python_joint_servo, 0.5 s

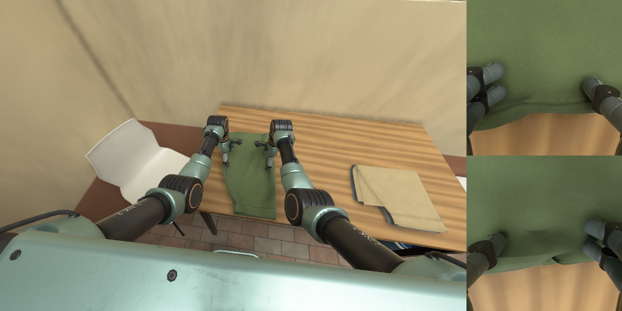R joints 36 -12 52 -7 -87 8, 594 -114 28, 1 5 -100, 100 -2 1, 74, tips 0 -46 146, 12 45 147, -12 45 147. L joints 36 -13 50 -1 -84 6, 597 79 28, 2 -16 -99, -100 2 -3, 75, tips 0 47 146, 12 -45 147, -12 -45 147. Torso joints 791. Base. Camera 126 7 740, 56 6 -83, 10 -99 0
right.servo_j([0.621, -0.207, 0.912, -0.117, -1.521, 0.143])
right.gripper.move(0.074)
right.move_thumb(0.000, -0.046, 0.146)
right.move_index(0.012, 0.045, 0.147)
right.move_middle(-0.012, 0.045, 0.147)
left.servo_j([0.631, -0.224, 0.880, -0.026, -1.474, 0.112])
left.gripper.move(0.075)
left.move_thumb(0.000, 0.047, 0.146)
left.move_index(0.012, -0.045, 0.147)
left.move_middle(-0.012, -0.045, 0.147)
torso.move(0.791)
base.move(0.000, 0.000, 0.000)

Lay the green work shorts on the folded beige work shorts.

right.servo_j([0.625, -0.205, 0.891, -0.114, -1.504, 0.145])
right.gripper.move(0.075)
right.move_thumb(0.000, -0.047, 0.146)
left.servo_j([0.635, -0.223, 0.863, -0.024, -1.461, 0.112])
